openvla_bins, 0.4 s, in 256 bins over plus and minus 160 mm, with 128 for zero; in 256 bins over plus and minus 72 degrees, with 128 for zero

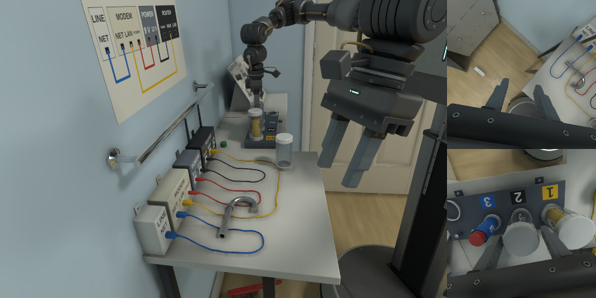R 146 -189 1176, 10 88 46, -13 47 -88, 69. L 163 28 386, -22 91 36, -28 -41 87, 46. Camera 528, -10 -89 -45

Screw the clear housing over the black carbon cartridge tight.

128 127 128 120 55 90 161 128 128 128 128 128 128 106
